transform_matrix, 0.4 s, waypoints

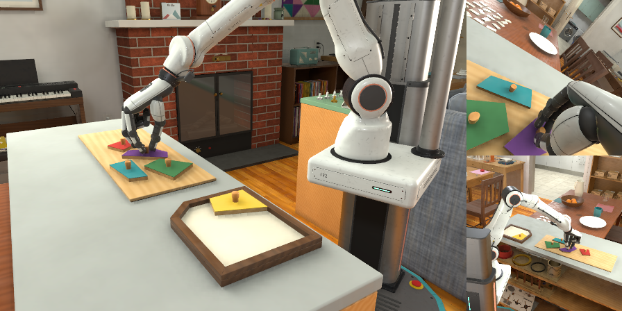R 454 -488 43, 0 0 -100, 82 -57 0, 6, tips 21 51 177, 33 78 178, 9 79 178, -14 57 87, -30 57 78. Camera 1090 338 369, -74 -59 -34, -62 78 -1
matrix: 0.572 0.820 0.003 0.454 0.820 -0.572 -0.004 -0.488 -0.002 0.005 -1.000 0.043; gripper: 0.006; thumb: 0.021 0.051 0.177; index: 0.033 0.078 0.178; middle: 0.009 0.079 0.178; ring: -0.014 0.057 0.087; little: -0.030 0.057 0.078

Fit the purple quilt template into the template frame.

matrix: 0.568 0.823 0.002 0.455 0.823 -0.568 -0.004 -0.487 -0.002 0.004 -1.000 0.053; gripper: 0.000; thumb: 0.022 0.057 0.175; index: 0.033 0.076 0.177; middle: 0.009 0.075 0.176; ring: -0.014 0.058 0.081; little: -0.030 0.058 0.074
